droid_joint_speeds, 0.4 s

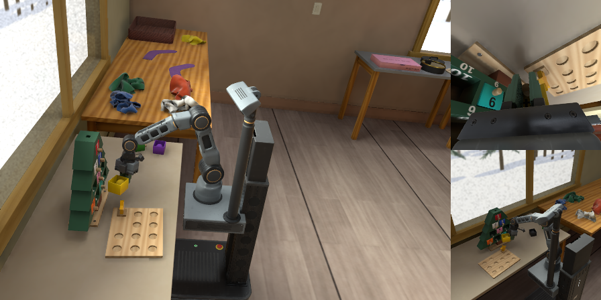R joints -14 11 107 14 55 -62, 471 141 125, 8 23 -97, -93 36 1, 15. Torso joints 393. Base. Camera 221 1678 1261, -11 -85 -51, -99 5 13

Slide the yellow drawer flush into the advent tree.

[-0.28, -0.09, 0.04, -0.18, -0.18, 1.08, 1.00, 0.000, 0.000, 0.000, 0.000]
